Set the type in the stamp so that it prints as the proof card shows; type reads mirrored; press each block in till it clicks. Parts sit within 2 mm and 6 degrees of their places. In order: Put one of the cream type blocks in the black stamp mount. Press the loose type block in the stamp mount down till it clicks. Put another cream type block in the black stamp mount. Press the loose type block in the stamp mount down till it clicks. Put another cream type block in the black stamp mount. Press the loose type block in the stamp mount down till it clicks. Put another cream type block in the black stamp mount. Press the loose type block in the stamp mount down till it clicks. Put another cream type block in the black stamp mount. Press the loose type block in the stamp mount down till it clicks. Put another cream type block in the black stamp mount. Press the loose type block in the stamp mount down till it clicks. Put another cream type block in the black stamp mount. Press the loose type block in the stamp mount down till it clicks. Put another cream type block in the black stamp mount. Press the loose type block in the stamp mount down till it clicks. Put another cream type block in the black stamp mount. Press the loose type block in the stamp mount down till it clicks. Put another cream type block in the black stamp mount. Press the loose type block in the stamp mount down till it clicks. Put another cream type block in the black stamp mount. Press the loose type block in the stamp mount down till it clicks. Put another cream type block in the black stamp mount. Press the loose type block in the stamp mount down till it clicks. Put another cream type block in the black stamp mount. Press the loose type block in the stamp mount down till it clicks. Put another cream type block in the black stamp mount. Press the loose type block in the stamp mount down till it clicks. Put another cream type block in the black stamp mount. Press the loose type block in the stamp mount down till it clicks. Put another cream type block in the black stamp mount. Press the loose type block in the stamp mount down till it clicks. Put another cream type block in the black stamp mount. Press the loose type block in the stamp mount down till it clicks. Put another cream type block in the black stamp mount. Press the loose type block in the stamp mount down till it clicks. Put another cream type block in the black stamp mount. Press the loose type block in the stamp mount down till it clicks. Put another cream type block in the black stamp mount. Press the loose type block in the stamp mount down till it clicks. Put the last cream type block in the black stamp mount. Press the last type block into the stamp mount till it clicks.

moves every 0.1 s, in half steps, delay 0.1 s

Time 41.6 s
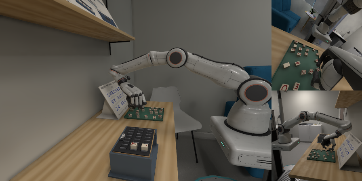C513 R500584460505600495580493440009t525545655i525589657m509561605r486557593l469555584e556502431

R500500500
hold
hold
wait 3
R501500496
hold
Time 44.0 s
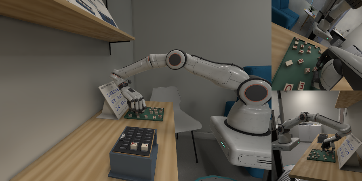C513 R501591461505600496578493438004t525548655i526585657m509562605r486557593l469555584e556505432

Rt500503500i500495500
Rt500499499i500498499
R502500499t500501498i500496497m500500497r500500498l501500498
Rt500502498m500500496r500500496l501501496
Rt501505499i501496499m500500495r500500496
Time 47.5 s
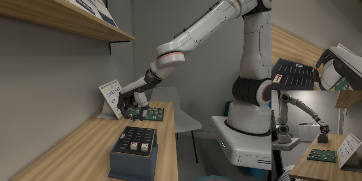C513 R495563379495600505410494544004t525548655i525583657m509564589r485561579l469559572e617451390

R497504472497460503500
R498504484497478503500
R498502494496492501500
R500502500
R501500502
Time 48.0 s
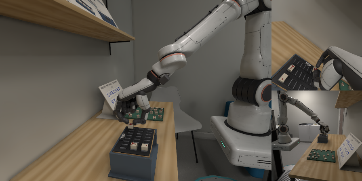C513 R494564374494600502403494525004t525548655i525583657m509564589r485561579l469559572e618451391

R501500502498500501500
R501498502
hold
hold
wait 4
R502500506491504498500
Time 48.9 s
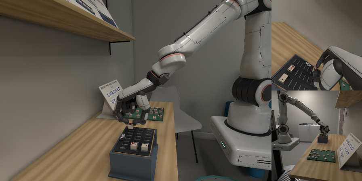C513 R494564374494600502403494525004t525548655i525583657m509564589r485561579l469559572e618451391

R501504512483508498500
R501506512484508500500
R502506508487506499500
R501510504
R501514502
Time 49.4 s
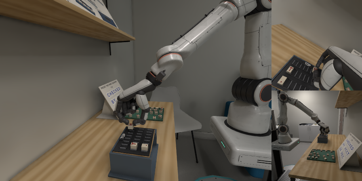C513 R494566375495599490405498531004t525548655i525583657m509564589r485561579l469559572e617451392

R502512501
R502508501
hold
hold
Rt500509496
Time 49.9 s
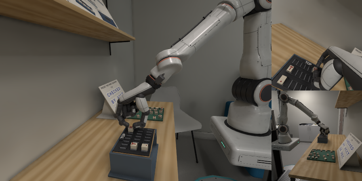C513 R494569375495599490405498531004t525548655i525583657m509564589r485561579l469559572e616451391

hold
hold
hold
Rt501506497i501494497
R501498504t501504498i501496498
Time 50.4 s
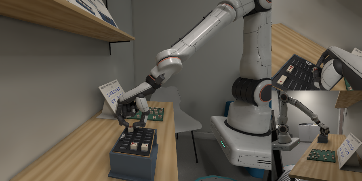C513 R494569375495599490405498531004t524548655i525583657m509564589r485561579l469559572e616451391

Rm500499502r500499501l501499501
Rr500499502
Rm500499502l501499502
hold
R502500499
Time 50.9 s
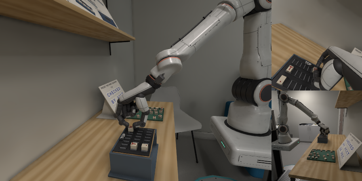C513 R494569375495599490405498531004t524548655i526583657m509563591r486560582l469558574e616451391

R502502499
R502504499
R502504501
R502504501
R501506502t500505498m500500501
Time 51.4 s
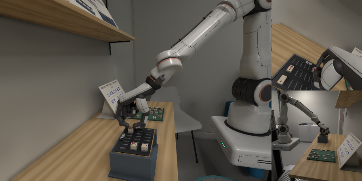C513 R494570375495599490405498531004t524548655i526583657m509563591r486560582l469558574e616451391

Rt500506498i500495498m500501500l501500500
Rm500501499r500501499l500501499
Rt501507497m500501498r500501498
Rt501508497i501494497l500501499
Ri501493497m500500499l501500499
Rt501504498i501496498
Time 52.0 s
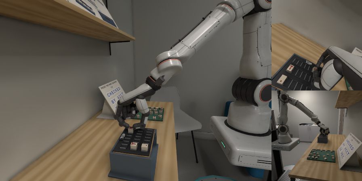C513 R494570375495599490405498531004t524548655i525583657m509564590r486561580l469559573e615451391

R502498501t500499500i500499500m500500501r500500501l500500501
Ri500501500
R501496502t500498500i500502500
R501492498506500500500i500503500
R504486493519500501500t500499500i500503500m500499505r500498503l500499502
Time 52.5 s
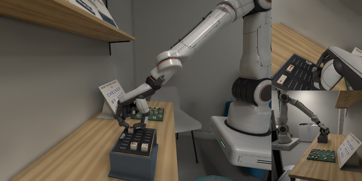C513 R494570375495600492405498531007t524546655i525585657m509564591r486561581l468559574e615451391

R506484490521500503500t500506500i500495500m500498515r500496513l502496511
Ri500495500
R500496500t500505500i500495500
Rt500503500i501494500
R501500502500500500500t500503500
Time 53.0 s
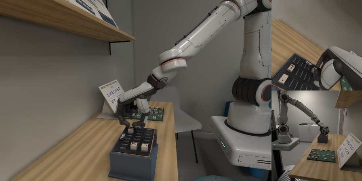C513 R494568374494600502405493530000t524552655i526580657m509562605r486557594l470555585e616451390

R502502501t500503500i501494499
R502504501t500504500
R502506499t500504500i500498500
R502510501t500504500
R502514501t500501499i500497499m500500499r500500499
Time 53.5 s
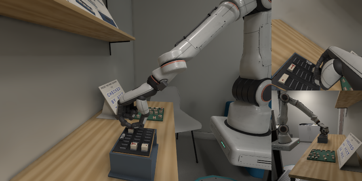C513 R494569374493600502405493530000t524557655i527575657m509562605r486557594l470555585e615451390

R503520503t501503498i501496498m500500497r500501497l500501497
R503526503t501506497i501493497m500499495r500500496l501500496
R503526503t501507497i501493497m500500495r500500496l501501496
Rm500500495r500500496l501501496
Rm500500496r500500496l501501496
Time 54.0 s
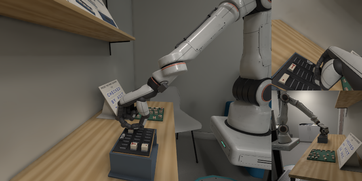C513 R494570374493600501405493530000t524557653i527573655m509562599r486557589l470557580e614451390

Rm500500496r500501496l500501497
Rm500500496r500501496l500501497
R503516503m500500496r500501496l500501497
R503502503m500500496r500501496l500501497
R503494505m500501496l500501497
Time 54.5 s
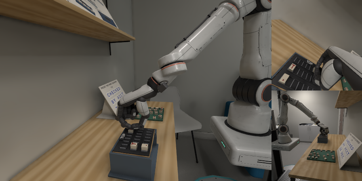C513 R494570374493600501405493531000t524557653i527573655m510562592r486558582l470558574e615452390

R504488507r499502498l500501498
R512484520502502499500m499502498
R520480536500506500500r499502499
R531482560500514500500t501505498i501495498m500500501r500501500l500500501
R543488584500526500500t501498499i500503499m500500503r500498505l501499502
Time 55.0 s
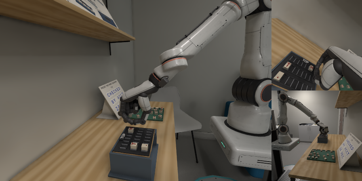C513 R498566382494600502407493536000t524557654i527573656m509564589r486561580l469559572e621451392

R554496599500542500500t500490502i498512500m500500508r500497511l501498506
R557502605502556499500t500488502i498515500m500499509r500499508l501497510
R557506605501564498500t500491501r500500504
R555510605501566498500m500500503r500500503l501499505
R555518605503566497500m500500503r500500503
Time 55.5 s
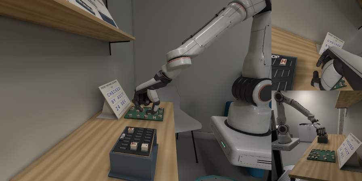C513 R513567409495600503436494577009t524545655i525589656m509563599r486558591l470556583e629450394

R553522604503566497500m500500503r500500503
R553528604503566497500m500500503r500499502
R552534600503566497500m500500503
R547540591503564497500
R538546573503556497500m499500502
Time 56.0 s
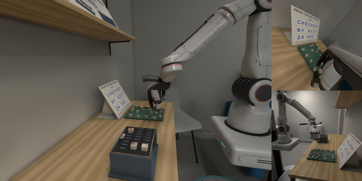C513 R527575436498600505491495600010t524544655i525589656m509562604r486557594l470556584e619451394

R526544549503544497500
R516538527503532497500
R508528512504520499500m500500501
R503516503
R502508499
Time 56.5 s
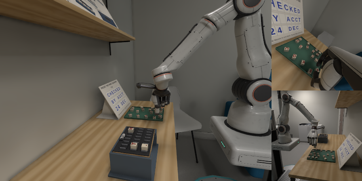C513 R531584444500600506517494598010t524544655i525589656m509562605r486557594l470556584e607453396

hold
hold
hold
R494508502
R488516501500502500500
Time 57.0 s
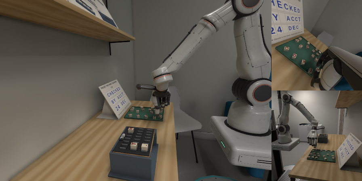C513 R531585444501600507517493598010t524544655i525589656m509562605r486557594l470556584e605453396

R487522499
R489520499500502500500
R496518499500502500500
R500516500
R500512500
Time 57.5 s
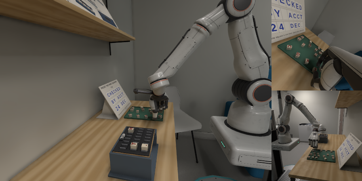C513 R528590443501600507519493598010t524544655i525589656m509562605r486557594l470556584e598456397

R501508502
hold
hold
R502498499t500503500i500498501
Rt500505500i500496501
Ri500495500
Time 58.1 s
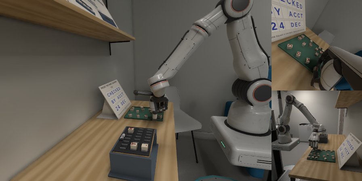C513 R528592443501600507519493598006t524547655i525588657m509562605r486557594l470556584e597456397

Rt500503500i501494500
Rt500502500i501494500
Rt500499499i500498498
Rt500502498i500497497m500500497r500500497l500500498
Rm500499495r500500496l500500496
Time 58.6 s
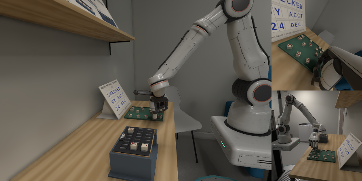C513 R528592443501600507519493598004t524548655i525584656m509562605r486557593l470556584e598456397

Rt501504498i501496499m500500495r500500496
Rt501505499m500500496r500501496l501501497
Rt501505498i501495498m500500496r500501496l501501497
Rt501506498m500500496r500501496l500501497
Ri501494497m500500496r500501496l500501497
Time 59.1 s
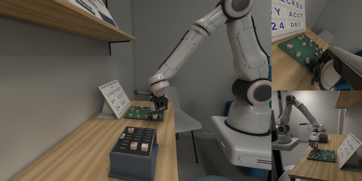C513 R528591443501600507519493598003t525549655i526584657m509562597r486558586l470557578e598456397

R502498499t501507497i501493497m500500496r500501497l500501497
R502492499t501508497m500501496r499501497l500501497
R499480498
R496462493500496500500i501492497m500501497r500501497l500501498
R491444482500490500500
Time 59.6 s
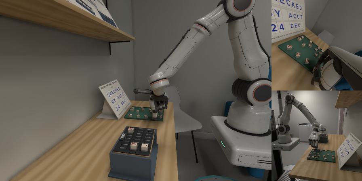C513 R528587443501600507517493598003t525549655i526584657m509563591r486559582l469559574e601455396

R482426457500478500500t501508496m500501498r500502498
R469420430500464500500
R459428410500450500500
R453444397498438501500
R449458389498430501500
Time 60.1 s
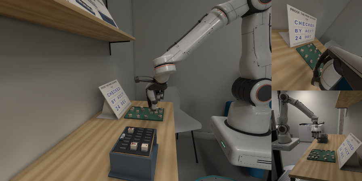C513 R519569423499600507480492598004t525548655i525584657m509564589r486561580l469559573e617451393

R448468385498428501500
R448476384498430501500
R446482384496430501500
R444488385494430502500
R444494385494430502500
